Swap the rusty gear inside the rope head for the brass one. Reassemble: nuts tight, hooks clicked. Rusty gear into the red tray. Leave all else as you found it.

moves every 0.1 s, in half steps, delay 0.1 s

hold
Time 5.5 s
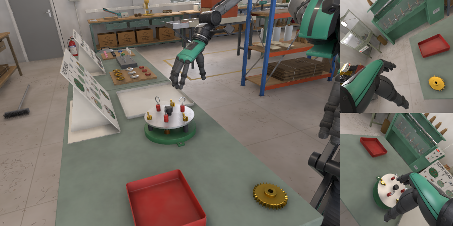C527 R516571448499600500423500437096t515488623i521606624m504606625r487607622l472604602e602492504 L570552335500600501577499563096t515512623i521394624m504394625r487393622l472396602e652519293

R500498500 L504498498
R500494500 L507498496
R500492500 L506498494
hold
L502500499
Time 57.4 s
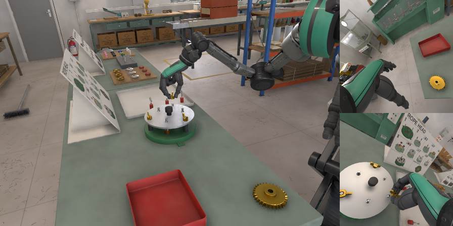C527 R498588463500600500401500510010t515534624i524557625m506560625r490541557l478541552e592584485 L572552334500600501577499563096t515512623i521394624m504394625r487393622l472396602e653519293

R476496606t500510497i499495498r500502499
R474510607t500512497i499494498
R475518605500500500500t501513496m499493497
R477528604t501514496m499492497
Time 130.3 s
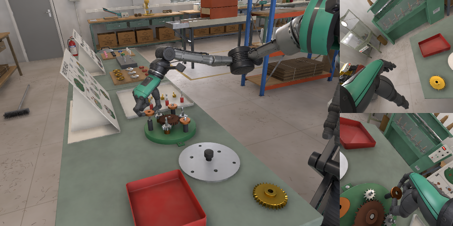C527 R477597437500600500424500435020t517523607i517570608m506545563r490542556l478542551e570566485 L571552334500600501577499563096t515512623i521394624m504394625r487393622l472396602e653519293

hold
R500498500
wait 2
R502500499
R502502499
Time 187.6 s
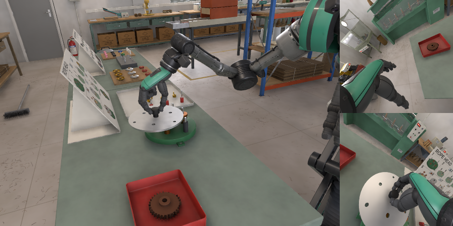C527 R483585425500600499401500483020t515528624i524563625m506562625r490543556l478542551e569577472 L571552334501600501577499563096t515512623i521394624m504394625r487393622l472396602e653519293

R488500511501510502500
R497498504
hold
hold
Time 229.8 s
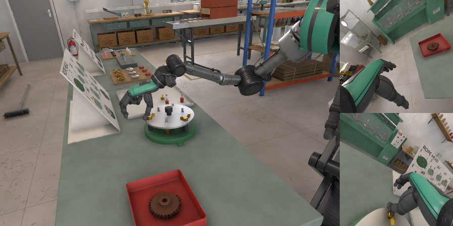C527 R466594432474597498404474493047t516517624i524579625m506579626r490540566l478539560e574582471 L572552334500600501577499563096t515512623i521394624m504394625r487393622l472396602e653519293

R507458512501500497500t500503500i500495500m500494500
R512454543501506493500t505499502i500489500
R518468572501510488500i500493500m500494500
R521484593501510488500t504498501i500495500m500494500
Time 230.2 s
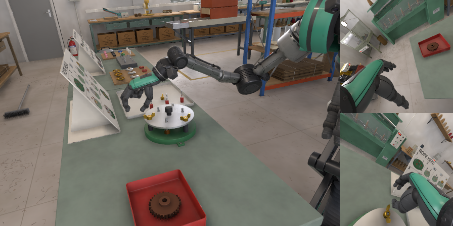C527 R468587435476597498403476495032t511527623i524574626m506574626r490540566l478539560e573581472 L571552334500600501577499563096t515512623i521394624m504394625r487393622l472396602e652519293

R525498605499508489500t502501500m500497499l501500499
R527506608500508491500t501499500i500498500m500498500l501500500
R527510608500506491500t500502500i500498500m500498500
R526512607501506493500t500507499i499496499m500496499r500500498l500500498
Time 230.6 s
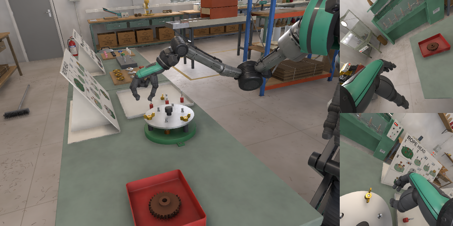C527 R473586455483599499402483501028t515526624i524569625m506570625r490540566l479539559e578580479 L571552334500600501577499563096t515512623i521394624m504394625r487393622l472396602e653519293

R526514607501506493500t500499500i500499500m500499500r500500501l500499500
R526518607501508493500i500501500r500500501l500500501
R526520607501508493500r500500501l500500501e528496526
R525522605501506493500
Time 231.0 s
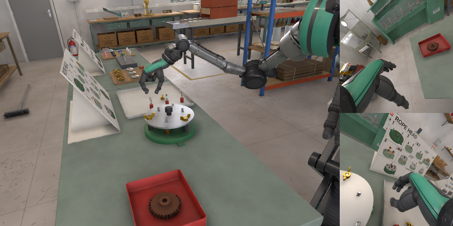C527 R479589477488599499401488506025t515527624i524567625m506568625r490540566l479539559e584581484 L571552334500600501577499563096t515512623i521394624m504394625r487393622l472396602e653519293

R523522606501506493500
R525526605500508491500
R524530599501510490500
R519536585501512488500
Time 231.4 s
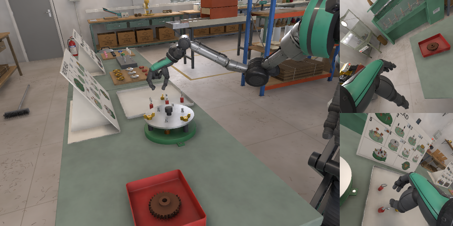C527 R484594499493600499401493510028t515525624i524568625m506568625r490540566l479539560e589580488 L572552334500600501577499563096t515512623i521394624m504394625r487393622l472396602e653519293

R512536564501510488500
R502530538
R496522518
R495514507
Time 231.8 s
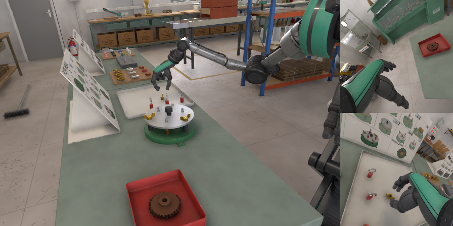C527 R487602513500600499401500516028t515525624i524568625m506568625r490540566l479539560e588578490 L571552334500600501577499563096t515512623i521394624m504394625r487393622l472396602e653519293

R497508504
R498504501
hold
hold
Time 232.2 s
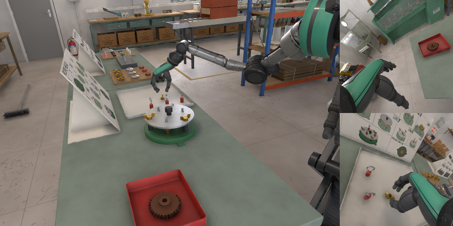C527 R486604513500600500401500516028t515525624i524568625m506568625r490540566l479539560e588578490 L571552334500600501577499563096t515512623i521394624m504394625r487393622l472396602e653519293

hold
R499510503
R499522503
R501532502
R500532500
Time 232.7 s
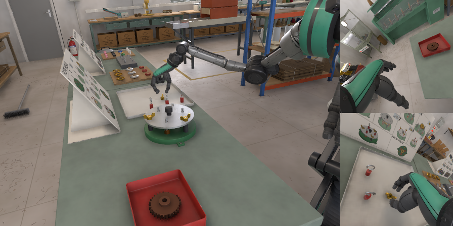C527 R486607514500600500401500516028t515525624i524568625m506568625r490540566l479539560e589579489 L571552334500600501577499563096t515512623i521394624m504394625r487393622l472396602e653519293

R500528500
R500520500
R500514500
R500510500
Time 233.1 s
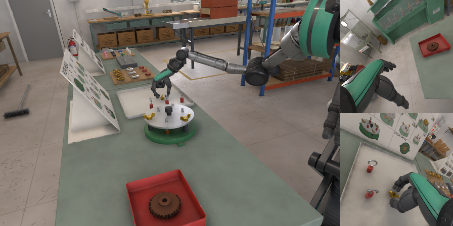C527 R486612514500600500401500516028t515525624i524568625m506568625r490540566l479539560e589580488 L571552334500600501577499563096t515512623i521394624m504394625r487393622l472396602e653519293

R500508500
R500506500
hold
hold
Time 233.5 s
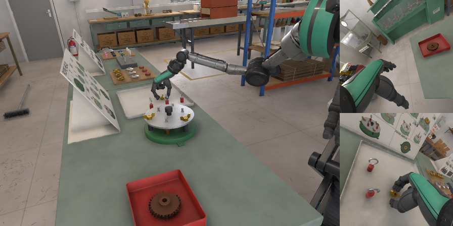C527 R486613514500600500401500516028t515525624i524568625m506568625r490540566l479539560e589580488 L572552334500600501577499563096t515512623i521394624m504394625r487393622l472396602e653519293

Rt500502500i500498500m500497500
Rt500508500i500492500m500492500
Rt500507500i500493500m500495500
Rt501507499i500498499m500498499r500500499l500500499
Rt501512497i499496499m500495498r500500497l500500497
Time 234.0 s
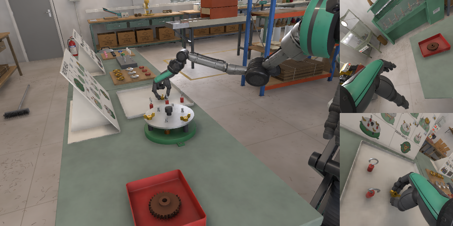C527 R486613514500600500401500516017t515530624i524562625m506562625r490540566l479539559e589580488 L572552334500600501577499563096t515512623i521394624m504394625r487393622l472396602e653519293

Rt501515496i499495498m500493497l501500497
Rt501512497m500494498r500500497
Ri499495498r500500497l501501497
Ri499495499m500494498r500500497
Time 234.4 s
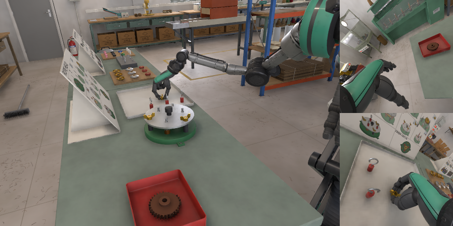C527 R486613514500600500401500516010t516535623i523560624m506560624r490540562l479539556e589580488 L572552334500600501577499563096t515512623i521394624m504394625r487393622l472396602e653519293

Rr500500497l500500498
Rr500500497l500500498
hold
hold
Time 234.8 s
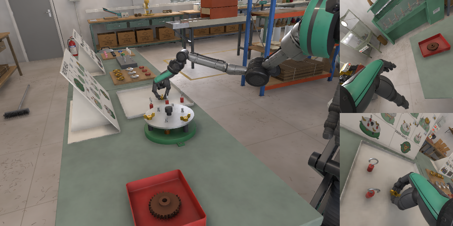C527 R486613514500600500401500516010t516535623i523560625m506560625r490540559l479540553e589580488 L572552334500600501577499563096t515512623i521394624m504394625r487393622l472396602e653519293

R501490502r500501498l500501498
R502476499
R503452489
R507438476r499501499l500501499
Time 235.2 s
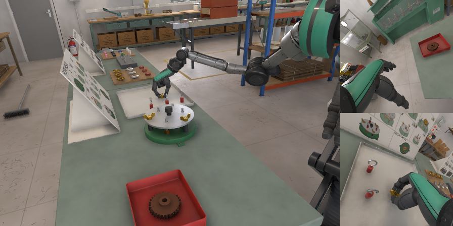C527 R486610513500600500401500516010t516535623i523560625m506560625r491541557l478541551e589579488 L571552334501600501577499563096t515512623i521394624m504394625r487393622l472396602e653519293

R513426452
R518428429500498500500
R522440411t500510497r500502500
R525452400
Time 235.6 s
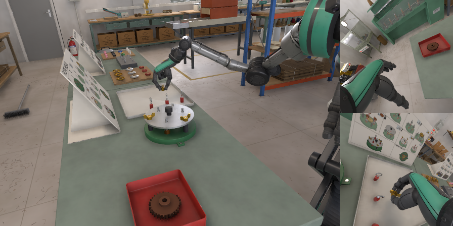C527 R489595500499600500401499516010t516535623i523560625m506560625r490542556l478542551e590580488 L572552334500600501577499563096t515512623i521394624m504394625r487393622l472396602e653519293

R526464393499498498500
R527472390499496498500
R527480390
R527486390e497506490
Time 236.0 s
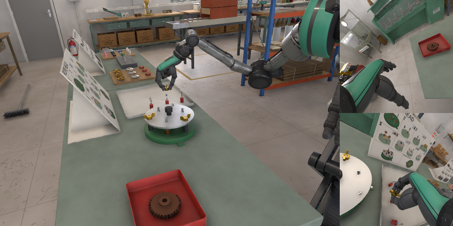C527 R494589481499600501401499514010t516535623i523560625m506560625r490543556l478542551e591582486 L571552334501600501577499563096t515512623i521394624m504394625r487393622l472396602e653519293

R524490398499496498500
R521494413
R510504451
R500516487
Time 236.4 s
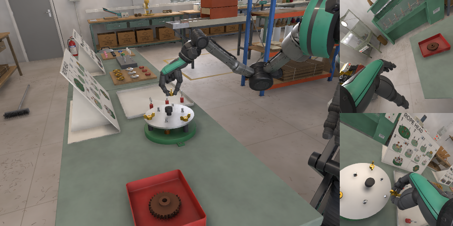C527 R499587462500600501401500513010t516535623i523560625m506560625r490543556l478542551e591583485 L571552334500600501577499563096t515512623i521394624m504394625r487393622l472396602e653519293

R494516506
R497510506
hold
R500500500
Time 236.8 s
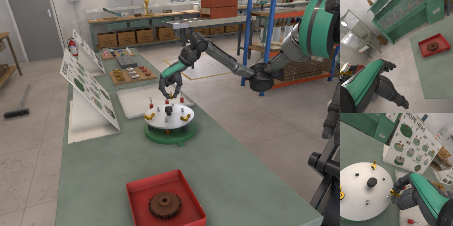C527 R498590462500600500401500513010t515535623i523560625m506560625r490543556l478542551e591584484 L571552334500600501577499563096t515512623i521394624m504394625r487393622l472396602e653519293

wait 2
R500500500
R502504499
R503508496
R504510495
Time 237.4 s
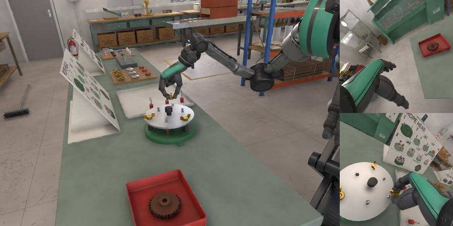C527 R498591462500600500401500512010t515535623i523560625m506560625r490543556l478542551e592585484 L571552334500600501577499563096t515512623i521394624m504394625r487393622l472396602e653519293

R504510495
R504510498
R504510498
R504510498
